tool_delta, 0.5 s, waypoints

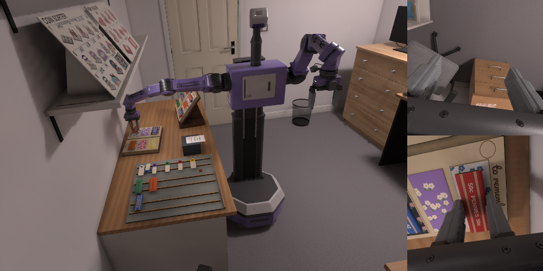R -542 821 1561, 1 100 0, -100 1 -6, 33. L 472 474 1002, 0 100 0, 99 0 10, 94. Base. Camera 884, -4 51 86, 100 8 0

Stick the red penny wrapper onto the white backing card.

R498502508499500500498 L500500500 B500500500
